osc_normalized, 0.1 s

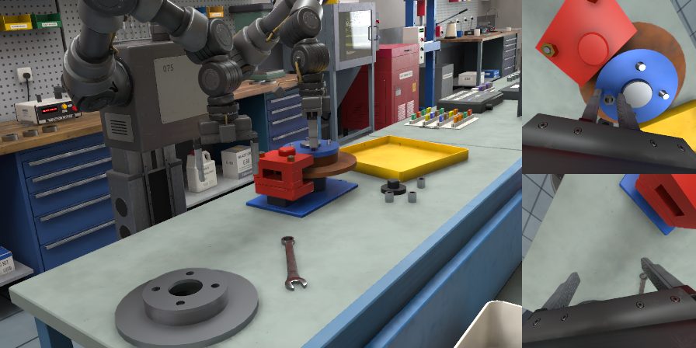R 419 -160 140, 0 -1 -100, 59 80 -1, 110. L 458 115 152, 0 0 -100, -55 84 0, 28. Base. Camera 1211 -940 459, -64 71 -29, 76 65 -7

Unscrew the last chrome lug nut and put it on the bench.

[0.000, 0.000, 0.000, 0.000, 0.000, 0.000, -1.00, 0.000, 0.000, 0.000, 0.000, 0.000, 0.000, 0.49, 0.000, 0.000, 0.000]
